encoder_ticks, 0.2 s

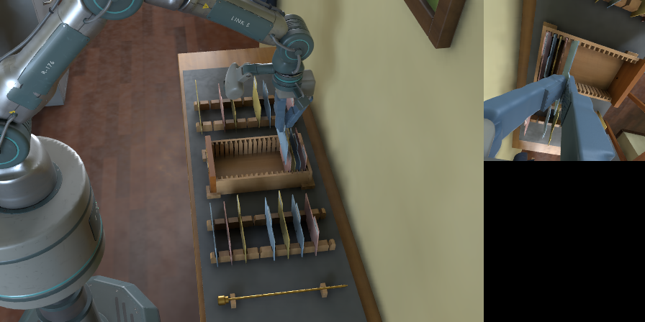R joints 2 37 85 3 58 -86, 648 -14 168, -1 4 -100, -99 13 1, 1. Torso joints 221. Base. Camera 305 -898 1041, 18 66 -73, 97 -26 1
2073,2474,3013,2081,2709,1065,1,221,0,0,2048

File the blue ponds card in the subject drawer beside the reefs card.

2074,2485,3022,2080,2690,1064,0,221,0,0,2048
